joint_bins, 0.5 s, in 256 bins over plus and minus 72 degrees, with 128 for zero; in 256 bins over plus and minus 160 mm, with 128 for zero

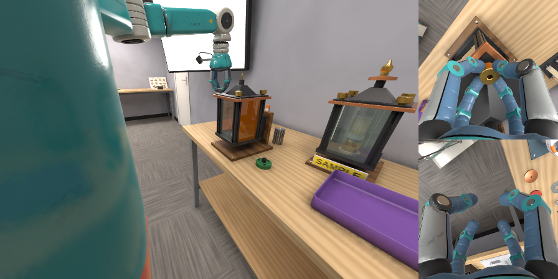R joints 80 99 -51 139 118 -94 138, 275 -327 1094, 0 -1 -100, 24 -97 1, 41, tips 0 -27 123, 27 0 123, 0 27 123, -27 0 123. L joints 64 82 -53 73 -94 91 91, 502 574 1030, 11 11 -99, 8 99 12, 18, tips 0 16 122, 14 0 122, 0 -15 123, -17 0 122. Torso joints 447. Base. Head 57 24. Camera 126 78 1074, 49 77 -41, 84 -54 0

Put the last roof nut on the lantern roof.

128 128 128 128 128 128 128 83 128 128 128 128 128 128 128 128 128 128 128 128 128 128 128 128 128 128 128 63 128 144 134 150 128 139 129 105 139 108 128 138 128 128 128 128 128 128
